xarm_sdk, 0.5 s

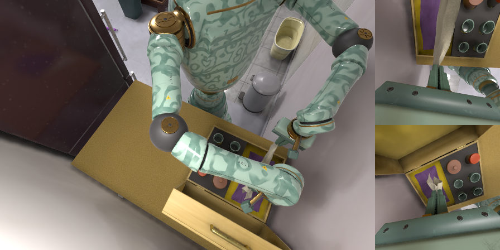R 555 -224 239, -2 0 -100, -93 -36 1, 2. L 482 -35 237, 1 1 -100, -94 -35 -1, 2. Base. Camera 473 -417 880, -34 18 -93, 52 86 -2
right.set_servo_cartesian([554.7, -223.8, 239.2, 179.2, 0.5, -69.0])
right.set_gripper_position(19)
left.set_servo_cartesian([482.1, -35.4, 236.9, -179.4, 0.3, -69.7])
left.set_gripper_position(19)
base.move(0.0, 0.0, 0.0)

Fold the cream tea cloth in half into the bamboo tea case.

right.set_servo_cartesian([553.1, -224.3, 240.3, 179.3, 0.5, -69.1])
right.set_gripper_position(40)
left.set_servo_cartesian([480.3, -35.6, 237.7, -179.3, 0.3, -69.7])
left.set_gripper_position(42)
base.move(0.8, -1.3, 0.4)
